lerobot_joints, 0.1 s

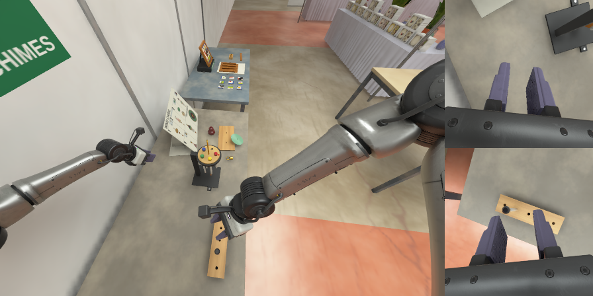R joints 121 17 -138 132 -66 11 -26, 316 -8 344, -19 53 -83, 96 29 -3, 36. L joints 82 49 -102 81 -87 41 -9, 656 297 267, 41 -33 -85, -62 -78 0, 25. Torso joints 499. Base. Camera 234 -7 841, 60 -6 -79, -9 -100 0
{"right_j1.pos": 120.5, "right_j2.pos": 17.5, "right_j3.pos": -137.6, "right_j4.pos": 132.2, "right_j5.pos": -66.3, "right_j6.pos": 10.8, "right_j7.pos": -26.1, "right_grip.pos": 39, "left_j1.pos": 82.4, "left_j2.pos": 48.6, "left_j3.pos": -101.5, "left_j4.pos": 80.5, "left_j5.pos": -87.5, "left_j6.pos": 40.5, "left_j7.pos": -8.6, "left_grip.pos": 26, "t1.pos": 499.3, "forward.pos": 0.0, "left.pos": 0.0, "turn_left.pos": 0.0}

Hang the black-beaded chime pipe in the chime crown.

{"right_j1.pos": 120.3, "right_j2.pos": 6.7, "right_j3.pos": -146.1, "right_j4.pos": 133.2, "right_j5.pos": -68.5, "right_j6.pos": -5.2, "right_j7.pos": -26.7, "right_grip.pos": 39, "left_j1.pos": 82.3, "left_j2.pos": 48.6, "left_j3.pos": -101.5, "left_j4.pos": 80.5, "left_j5.pos": -87.5, "left_j6.pos": 40.5, "left_j7.pos": -8.7, "left_grip.pos": 26, "t1.pos": 499.3, "forward.pos": -0.1, "left.pos": 0.0, "turn_left.pos": 0.0}
